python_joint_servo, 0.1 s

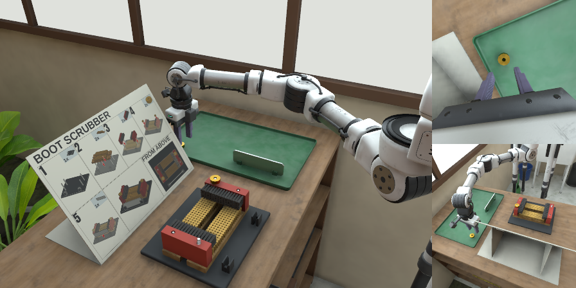R joints 35 94 -90 58 -86 92 23, 900 -70 54, 1 0 -100, -1 -100 0, 43. Torso joints 592. Base. Camera 203 733 729, 48 -68 -55, -82 -57 -2
arm.servo_j([0.614, 1.649, -1.571, 1.013, -1.502, 1.605, 0.409])
arm.gripper.move(0.043)
torso.move(0.592)
base.move(0.000, 0.000, 0.000)

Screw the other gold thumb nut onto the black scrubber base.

arm.servo_j([0.617, 1.645, -1.573, 1.021, -1.507, 1.594, 0.408])
